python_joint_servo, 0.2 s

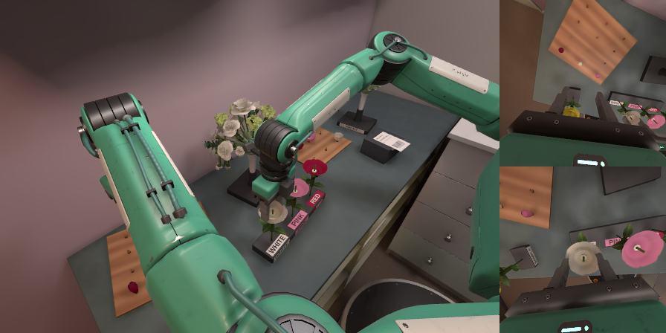R joints 110 -7 -107 75 -66 76 -98, 553 172 173, 1 2 -100, -10 -100 -2, 53. L joints 112 43 -103 66 104 -97 19, 708 386 284, 1 -1 -100, -7 -100 1, 53. Torso joints 509. Base. Camera 349 553 687, 44 -62 -65, -83 -56 -3
right.servo_j([1.921, -0.125, -1.875, 1.310, -1.143, 1.324, -1.710])
right.gripper.move(0.053)
left.servo_j([1.954, 0.749, -1.804, 1.160, 1.815, -1.697, 0.327])
left.gripper.move(0.053)
torso.move(0.509)
base.move(0.000, 0.000, 0.000)

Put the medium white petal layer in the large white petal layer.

right.servo_j([1.920, -0.124, -1.875, 1.311, -1.143, 1.325, -1.710])
right.gripper.move(0.067)
